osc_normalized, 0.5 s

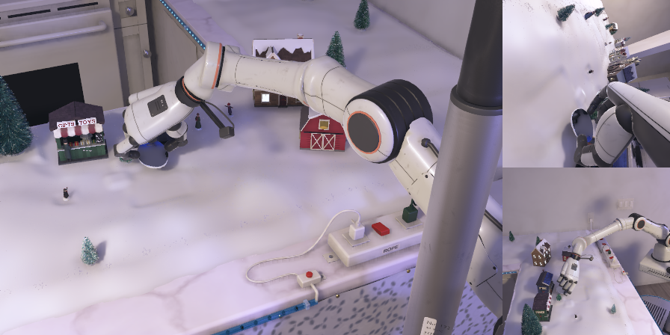R 424 787 37, 40 31 -86, -66 75 -3, 33, tips 22 29 160, 23 103 160, 9 62 95, -14 59 84, -31 58 77. Camera -581 173 824, 76 29 -58, 36 -93 0

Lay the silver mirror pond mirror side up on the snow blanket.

[-0.044, -0.039, 0.112, 0.003, 0.172, -0.093, 0.73, 0.001, 0.026, -0.006, 0.002, -0.025, -0.011, 0.000, 0.004, -0.020, -0.004, 0.006, -0.017, 0.004, 0.006, -0.015]
